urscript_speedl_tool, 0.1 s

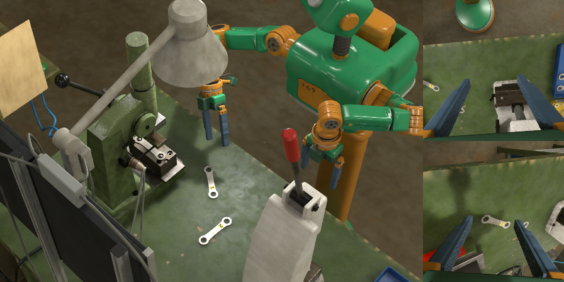R 7 1598 1260, 11 85 -52, 56 -48 -67, 71. L 262 1449 1028, 0 100 0, 73 0 -69, 80. Camera 2582, 0 79 62, 100 1 0

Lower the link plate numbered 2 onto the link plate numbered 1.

speedl(in_tool([-0.052, 0.156, 0.119, 0.32, -0.03, -0.31]), a=5) # right
rq_move(29) # right
speedl(in_tool([0.000, 0.000, 0.000, 0.00, 0.00, 0.00]), a=5) # left
rq_move(0) # left
